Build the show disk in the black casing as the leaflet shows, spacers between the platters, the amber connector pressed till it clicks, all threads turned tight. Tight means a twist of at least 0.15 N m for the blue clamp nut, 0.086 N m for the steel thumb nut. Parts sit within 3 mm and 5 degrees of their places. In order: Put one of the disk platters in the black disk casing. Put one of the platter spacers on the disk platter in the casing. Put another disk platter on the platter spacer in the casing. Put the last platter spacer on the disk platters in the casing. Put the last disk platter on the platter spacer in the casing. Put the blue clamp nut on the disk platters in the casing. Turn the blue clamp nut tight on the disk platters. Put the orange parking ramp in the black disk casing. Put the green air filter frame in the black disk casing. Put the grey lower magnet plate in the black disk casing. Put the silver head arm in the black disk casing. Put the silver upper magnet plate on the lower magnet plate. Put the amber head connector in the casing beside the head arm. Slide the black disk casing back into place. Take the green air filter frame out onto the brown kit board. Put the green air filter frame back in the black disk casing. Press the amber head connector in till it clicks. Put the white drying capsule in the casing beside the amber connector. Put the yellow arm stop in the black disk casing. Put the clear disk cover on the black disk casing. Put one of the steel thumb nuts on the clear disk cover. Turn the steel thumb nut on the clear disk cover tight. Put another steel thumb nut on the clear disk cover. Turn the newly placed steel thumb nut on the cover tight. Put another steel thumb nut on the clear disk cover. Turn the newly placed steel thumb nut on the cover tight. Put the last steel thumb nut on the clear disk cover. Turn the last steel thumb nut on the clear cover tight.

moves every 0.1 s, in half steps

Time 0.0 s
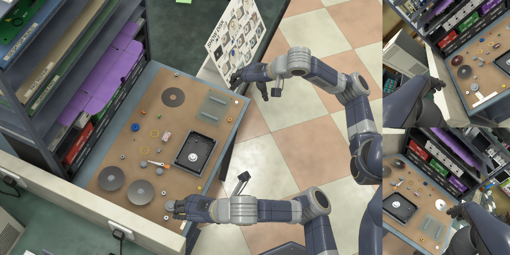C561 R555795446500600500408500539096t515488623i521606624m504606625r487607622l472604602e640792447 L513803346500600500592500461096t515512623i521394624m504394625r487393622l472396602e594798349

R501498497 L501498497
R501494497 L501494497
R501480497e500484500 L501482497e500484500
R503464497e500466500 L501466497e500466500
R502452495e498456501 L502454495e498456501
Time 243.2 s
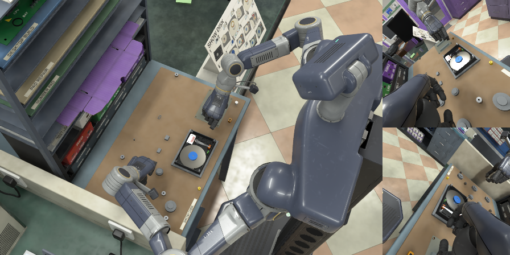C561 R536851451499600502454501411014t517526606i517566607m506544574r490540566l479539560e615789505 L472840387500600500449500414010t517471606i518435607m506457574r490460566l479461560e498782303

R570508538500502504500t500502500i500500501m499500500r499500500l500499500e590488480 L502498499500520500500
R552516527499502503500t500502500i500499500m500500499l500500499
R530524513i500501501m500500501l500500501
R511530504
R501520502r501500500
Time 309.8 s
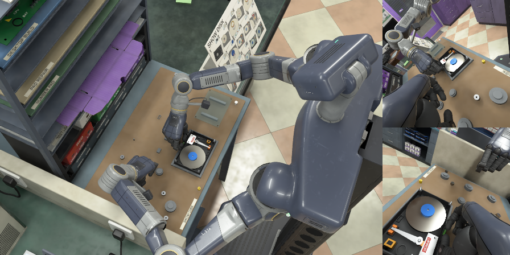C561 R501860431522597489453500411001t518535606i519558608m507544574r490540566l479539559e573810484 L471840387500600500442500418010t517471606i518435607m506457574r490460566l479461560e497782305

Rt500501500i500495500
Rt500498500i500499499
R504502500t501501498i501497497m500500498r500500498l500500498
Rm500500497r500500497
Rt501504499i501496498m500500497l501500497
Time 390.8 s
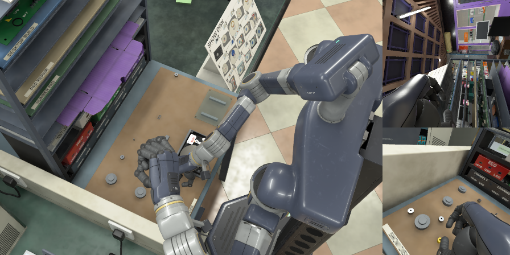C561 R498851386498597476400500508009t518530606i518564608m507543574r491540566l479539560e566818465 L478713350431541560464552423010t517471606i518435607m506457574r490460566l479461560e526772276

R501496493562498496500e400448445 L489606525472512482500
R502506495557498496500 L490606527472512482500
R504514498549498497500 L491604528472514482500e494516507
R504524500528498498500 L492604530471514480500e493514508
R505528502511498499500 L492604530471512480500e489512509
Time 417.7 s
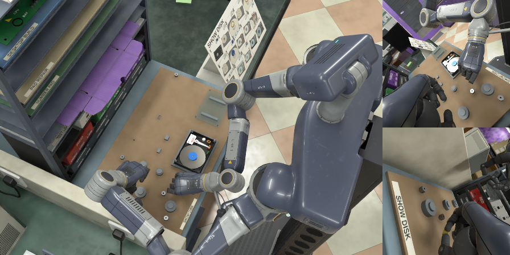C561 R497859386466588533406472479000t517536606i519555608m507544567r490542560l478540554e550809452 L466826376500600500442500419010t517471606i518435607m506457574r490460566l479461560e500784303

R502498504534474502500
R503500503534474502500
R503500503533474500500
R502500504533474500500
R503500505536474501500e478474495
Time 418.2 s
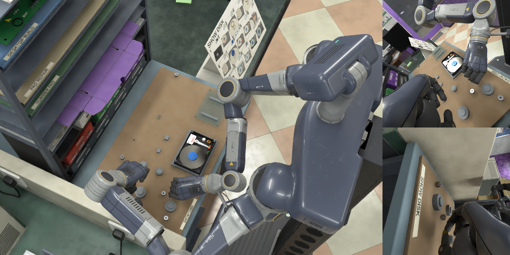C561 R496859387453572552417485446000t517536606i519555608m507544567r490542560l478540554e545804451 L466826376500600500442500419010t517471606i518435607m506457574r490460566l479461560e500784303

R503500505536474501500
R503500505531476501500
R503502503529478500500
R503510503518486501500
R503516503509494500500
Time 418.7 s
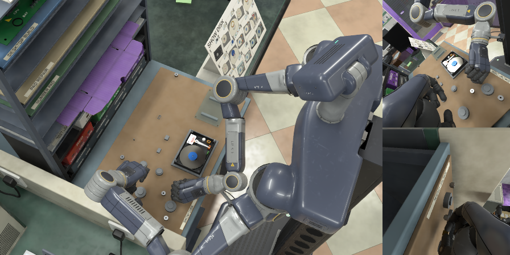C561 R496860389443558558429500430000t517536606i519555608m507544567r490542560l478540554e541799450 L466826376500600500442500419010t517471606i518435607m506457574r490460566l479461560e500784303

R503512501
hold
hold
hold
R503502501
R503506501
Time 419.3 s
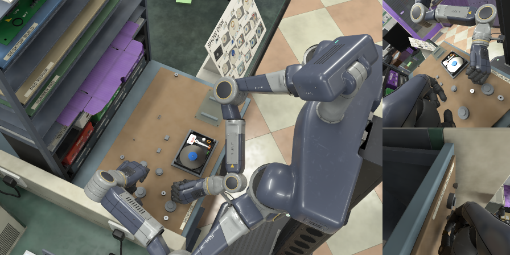C561 R496862389442557558429500430000t517536606i519555608m507544567r490542560l478540554e541800449 L466826376500600500442500419010t517471606i518435607m506457574r490460566l479461560e500784303

R503508501
R503508501
hold
hold
R503500501t501502499m500500501r500500501l501500501
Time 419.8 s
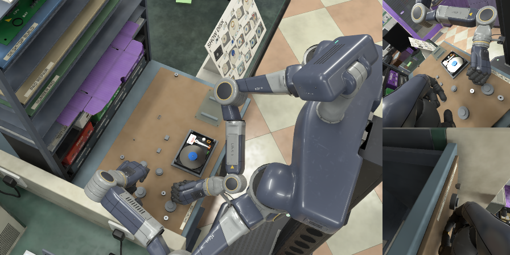C561 R496863389442557559429500430000t517536606i519555608m507544567r490542560l478540554e542801449 L466826376500600500442500419010t517471606i518435607m506457574r490460566l479461560e500784303

hold
hold
R503500503t500501500i500499500r500500499l500500499
R504500505t500499500i500501500m500500499l499500499
Rt500497500i500502500
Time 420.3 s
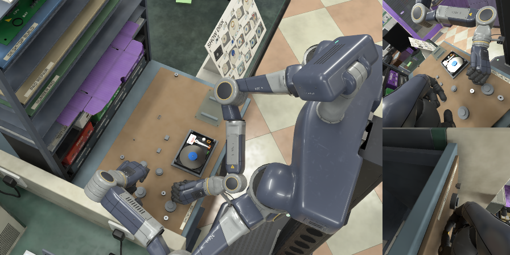C561 R496863389442557558429500430000t518535606i519556608m507544568r490542560l479540554e542801449 L466826376500600500442500419010t517471606i518435607m506457574r490460566l479461560e500784303

R503498503t500496500i500504500
R503490501t500495501i500505500
R503482501t500498500i499506500m500500503r500500502l501499502e492488502
R501474502t500499500m500500505r500498503l501499504
R502472499m500500506r500498504
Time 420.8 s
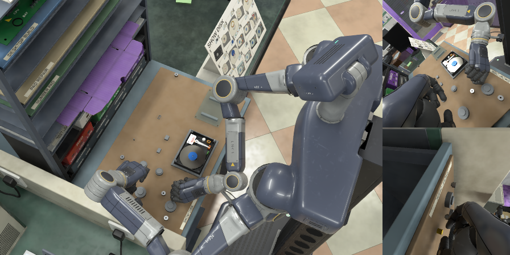C561 R496860389442557558429500430007t518531606i518563608m507544570r490541561l478539556e541799450 L466826376500600500442500419010t517471606i518435607m506457574r490460566l479461560e500784303

R502482499l500500503
R503492501r500500502
Rm499500501r500500502l500500502
hold
R503496501t500499500i500501500r500500502
R503480501496504500500m500500501
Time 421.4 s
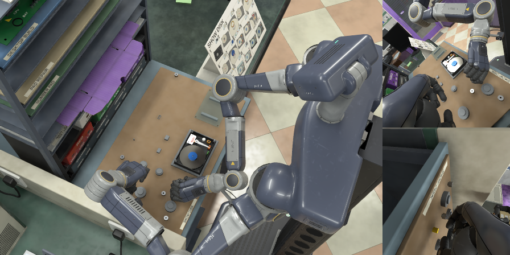C561 R496857389442557558429500430008t518531606i518564608m506544574r490540565l478539560e540798451 L466826376500600500442500419010t517471606i518435607m506457574r490460566l479461560e500784303

R503462501490510498500
R500464500474526492500
R498478501459540488500e512516503
R501490502452546487500e517522503
R502494504449548486500e521528503
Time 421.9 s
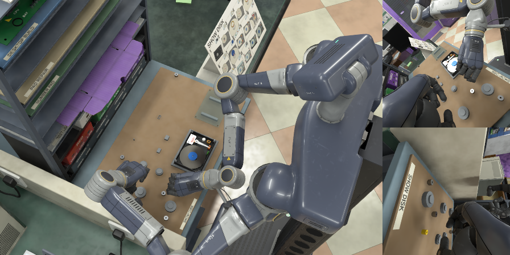C561 R497851389464577552412490453009t518530606i518565608m506544574r490540566l478539560e543801452 L466826376500600500442500419010t517471606i518435607m506457574r490460566l479461560e500784303

R501494506449550486500
R501494506451550485500
R501496506451548485500
R501500506452548487500e526526508
R503510505457542489500
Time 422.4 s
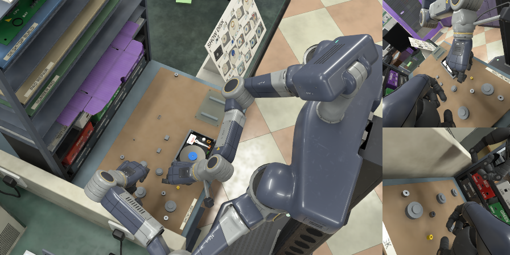C561 R497851389494598519400494504009t518530606i518565608m506544574r490540566l478539560e550809454 L466826376500600500442500419010t517471606i518435607m506457574r490460566l479461560e500784303

R503522505467532491500
R502530504480518496500
R503532501493506499500
R503520501
hold
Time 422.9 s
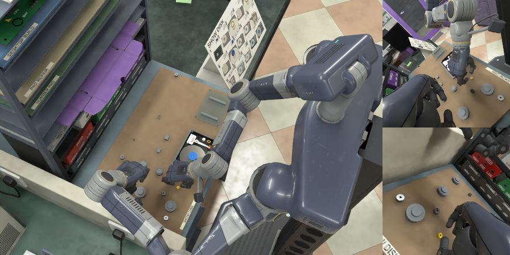C561 R497858389501600503402500520009t518530606i518565608m506544574r490540566l478539560e555814454 L466826376500600500442500419010t517471606i518435607m506457574r490460566l479461560e500784303

R503500501
hold
R503500501
R504508500
R504516500
R503518501
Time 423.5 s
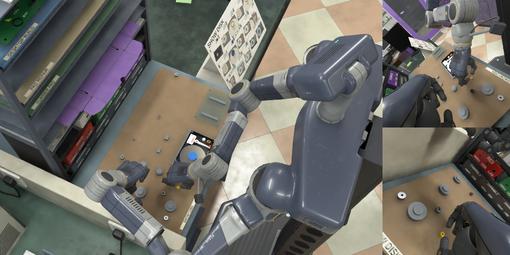C561 R498861389501600503402500520009t518530606i518565608m506544574r490540566l478539560e556814454 L466826376500600500442500419010t517471606i518435607m506457574r490460566l479461560e500784303

R503514501
R503508501
hold
hold
Rt500504501i500496500
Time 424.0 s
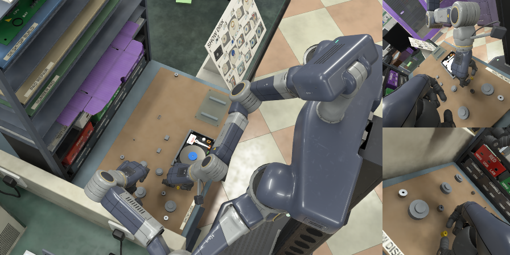C561 R498863389501600503402500520009t518530606i518564608m506544574r490540566l478539560e557815454 L466826376500600500442500419010t517471606i518435607m506457574r490460566l479461560e500784303

Rt500505500i501495500
Rt500504500i501495500
Rt500502500i501495500
Rt500501500i500495500
Rt500501500i500495500
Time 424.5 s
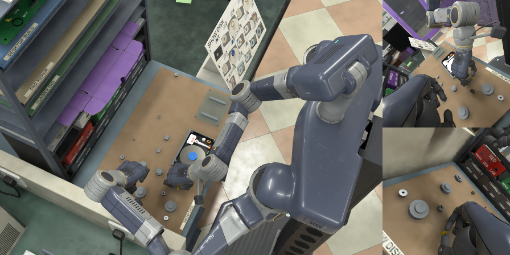C561 R498863389501600503402500520000t518535606i519557608m506544574r490540566l478539560e557815454 L466826376500600500442500419010t517471606i518435607m506457574r490460566l479461560e500784303

Rt500502500i500495500
Rt500503500i501495499
Rt500500499i500498499
Rt501503497i501497497m500500497r500501498l501500498
Rr500500497
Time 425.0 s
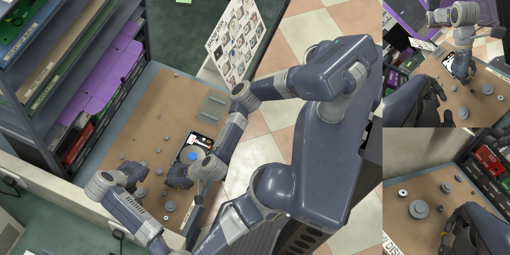C561 R498863389501600503402500520000t518535606i519554608m506544573r490540565l479539559e557815454 L466826376500600500442500419010t517471606i518435607m506457574r490460566l479461560e500784303

Rt501505498i501496498m500500497l501500497
Rm500500497r500500497
Rt500503499i500497499m500500497r500500497l500500498
Rm500500497l500500498
Rr499501498l500501498
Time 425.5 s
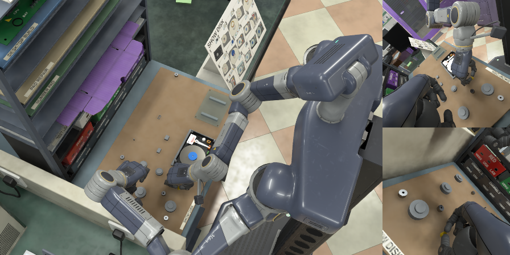C561 R498863389501600503402500520000t518535607i519554608m506544568r491540561l479539555e557815454 L466826376500600500442500419010t517471606i518435607m506457574r490460566l479461560e500784303

R503496501
R503492501e492492502
hold
hold
hold
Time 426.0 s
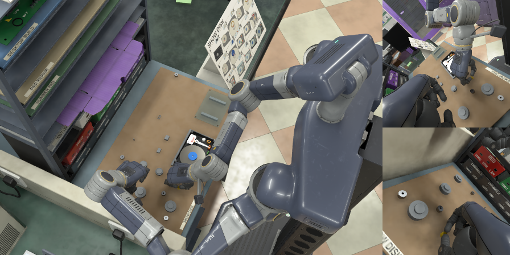C561 R498862389501600503402500520000t518535607i519554608m506544568r490541560l479540554e556814454 L466826376500600500442500419010t517471606i518435607m506457574r490460566l479461560e500784303

R503490501
R503482501
R503468503
R506458508
R514462531503502501500
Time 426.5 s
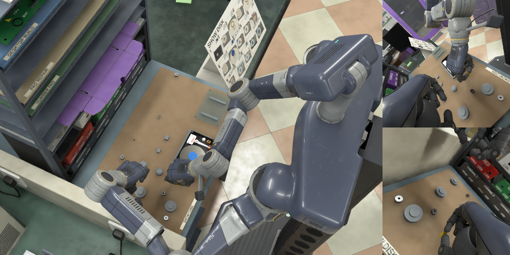C561 R498854390500600503402500520000t518535607i519554608m506544568r490541560l479540554e555813455 L466826376500600500442500419010t517471606i518435607m506457574r490460566l479461560e500784303

R524472557505504502500e521504541
R532484573e538510553
R534494579503504501500e549512554
R534500579505504502500t500504498r500501500e555510552
R533500577505504502500e557508551
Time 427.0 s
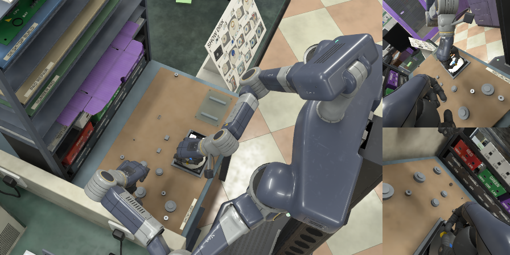C561 R506852411499600507403497523000t517535607i519554608m506544568r490541560l479540554e566816469 L466826376500600500442500419010t517471606i518435607m506457574r490460566l479461560e500784303

R533500577504504500500t501505498m500501499r500501499l500500499e557504551
R532500578504504500500i501496498m500501498r500501498e557498551
R532500578505504502500l500501498e558490550
R532500578505504502500m500500498e558484550
R530504570504504500500t500503498i500497499m500499500l501500500e554480546
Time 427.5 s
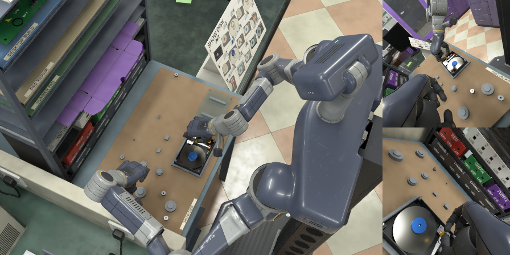C561 R514852430497599511404495526000t518535607i519554608m506545566r490542558l478541553e583815483 L466826376500600500442500419010t517471606i518435607m506457574r490460566l479461560e500784303

R527512558r500500501l501499501e546480538
R517524536503502501500m500500502
R508530516r500499502l500500501
R502520504502500499500
hold
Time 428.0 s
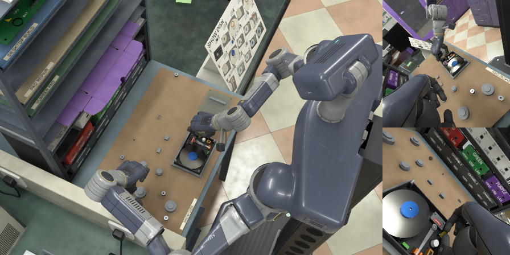C561 R517858439497599513404494528000t518535606i519555609m506544567r490541560l479541554e591812489 L466826376500600500442500419010t517471606i518435607m506457574r490460566l479461560e500784303

hold
hold
R503500501501500506500
R500502500501500513500
R500504500501498511500
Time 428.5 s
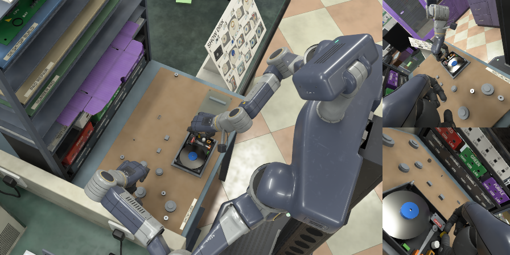C561 R517858439493599513404490527000t518535606i519555609m506544567r490541560l478541554e592812489 L466826376500600500442500419010t517471606i518435607m506457574r490460566l479461560e500784303

R501506502
R503502501501500502500
R502500499
R502502499
hold
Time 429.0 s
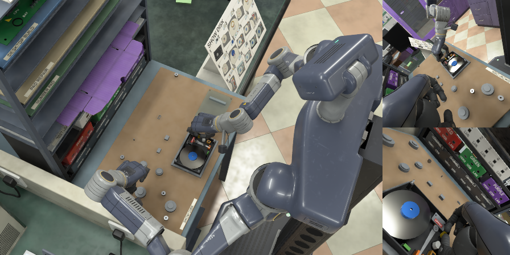C561 R516859439491599514405487527000t518535606i519555609m506544567r490541560l478541554e593812489 L466826376500600500442500419010t517471606i518435607m506457574r490460566l479461560e500784303

R503502501
R502504499
hold
R504502498
hold
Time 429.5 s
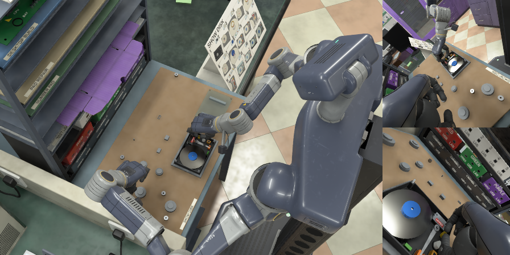C561 R516860439491599514405487527000t517536606i519555609m506544567r490541560l478541554e593812489 L466826376500600500442500419010t517471606i518435607m506457574r490460566l479461560e500784303

R503502501
Rt501502500i501496497m500500501l500500501
hold
Ri501497498
Rt500501499i500499500m500500499l500500499
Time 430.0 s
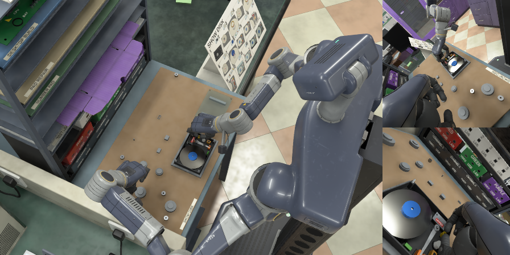C561 R516860439491599514405488527000t518535607i519555609m506544568r490541561l478541555e593812489 L466826376500600500442500419010t517471606i518435607m506457574r490460566l479461560e500784303

R504502500t500500499i500501500m500500499
Rt500498499i500503500
R506502499t500496500i499504500
Rt500494502i499504500
Ri499503500
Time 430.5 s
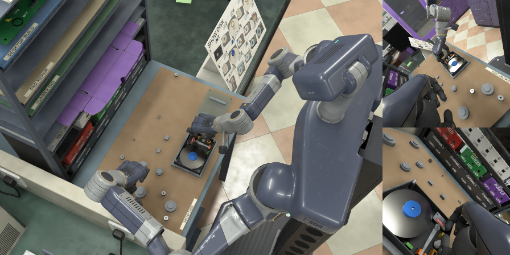C561 R517859438491599514405488527003t518534605i518559609m506544567r490541560l478540554e593812489 L466826376500600500442500419010t517471606i518435607m506457574r490460566l479461560e500784303

R503496503t499494501
R503488503
R503476503t499496500
R503466501t500501500i500502500m500500502r500500502l500500502
R502464499t500504499i500502499m500500505r500499503
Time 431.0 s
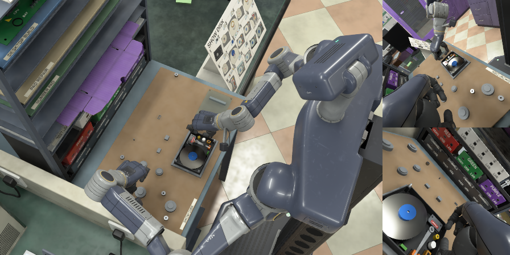C561 R517854439491599514405487527008t517529606i518561609m506544568r490541561l478540555e593812489 L466826376500600500442500419010t517471606i518435607m506457574r490460566l479461560e500784303

R502468499t500505499i500501499l500500503
R502480499t500503500m500499504r500500502
Rm500500502r500500502
Rm500500502r500500502l501500501
R503500501r500500502
R503498501l500500501
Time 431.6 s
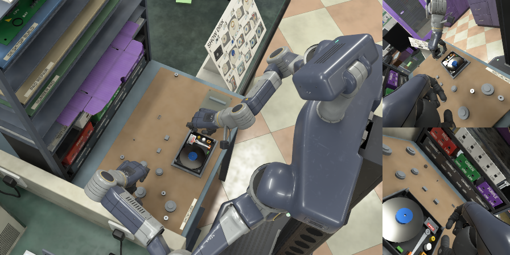C561 R517851438491599514405487527004t517533606i518562608m506544574r490540566l479540558e592812489 L466826376500600500442500419010t517471606i518435607m506457574r490460566l479461560e500784303

R503490501l500499501
R503484501
R502488499
R502496499l501499501
hold
hold
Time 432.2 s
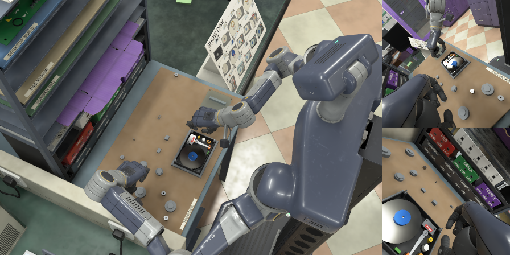C561 R517848438491599514405487527004t517533606i518562608m506544574r490540566l479539560e591812489 L466826376500600500442500419010t517471606i518435607m506457574r490460566l479461560e500784303

Rt500498502i500502501m500500501
Rt500486512i499514506m499503511r500499505l500500501
Rt500460516i497538509m497527535r498509529l500500515
Rt496441503i501552502m497565538r496543547l496520540
Rt497449491i503547495m498579521r494581535l492561539
Rt496468486i504529491m500558502r496575512l488583510
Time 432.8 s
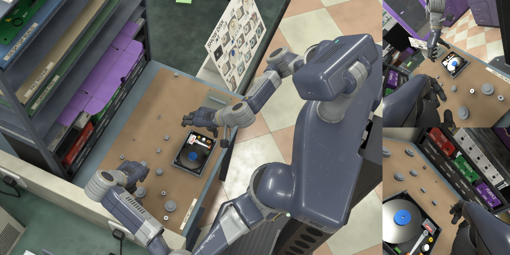C561 R517848438491599514405487527096t515477617i518614614m503600616r486579615l475558600e591812489 L466826376500600500442500419010t517471606i518435607m506457574r490460566l479461560e500784303

Rt500488490i503516493r502550491l494563488
Rt501495495m501510496l499528483
Rr503509495l501509491
R506500508498502501500t501507506i501492507m500493507r501492507l503491508
R513500523496504500500t500512509i501487510m500488509r500489509l502491509e519484518
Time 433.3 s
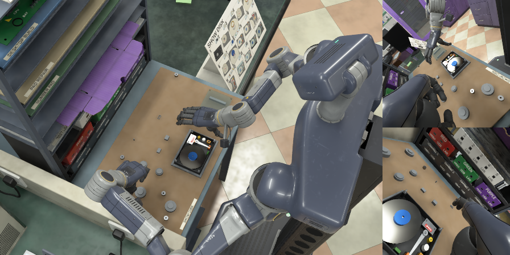C561 R517848439491599513405487528096t515465608i521628609m504628611r488628607l470621588e592811490 L466826376500600500442500419010t517471606i518435607m506457574r490460566l479461560e500784303

R524498546494506496500t500511508i500487510m500487509r500488509l502490509
R536496574491510495500t500509506i500493505m500494504r500495504
R545498592489512494500i500495503m500496503r500496503l500498502
R548500599488514492500t500504502i500496502m500497502r500496503
R544502590488514492500t500502502i500499501m500500501r500497502e585444527
